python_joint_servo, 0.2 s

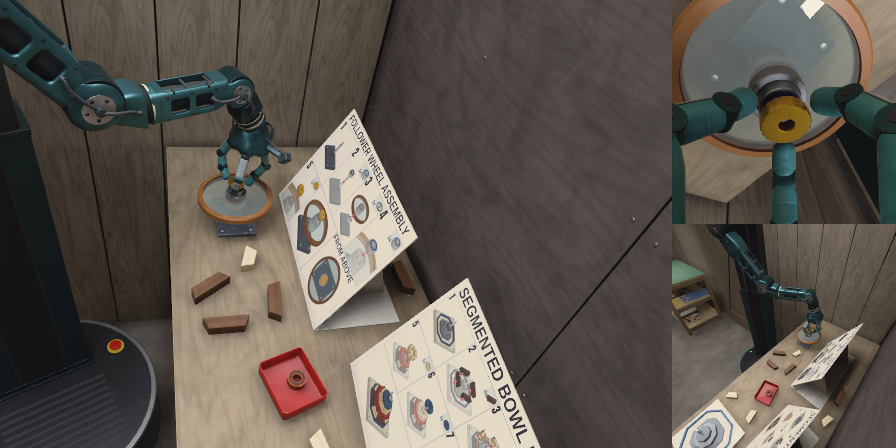R joints -91 29 62 -4 -63 -171, 74 479 117, -3 -20 -98, -11 -97 21, 42, tips 0 -30 152, 26 15 152, -26 15 152. Torso joints 837. Base. Camera 868 11 876, -52 53 -67, 58 80 18
arm.servo_j([-1.588, 0.501, 1.082, -0.068, -1.096, -2.991])
arm.gripper.move(0.042)
arm.move_thumb(0.000, -0.030, 0.152)
arm.move_index(0.026, 0.015, 0.152)
arm.move_middle(-0.026, 0.015, 0.152)
torso.move(0.837)
base.move(0.000, 0.000, 0.000)

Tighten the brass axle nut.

arm.servo_j([-1.588, 0.500, 1.082, -0.071, -1.095, -2.990])
arm.move_thumb(0.000, -0.028, 0.152)
arm.move_index(0.024, 0.014, 0.152)
arm.move_middle(-0.025, 0.014, 0.152)
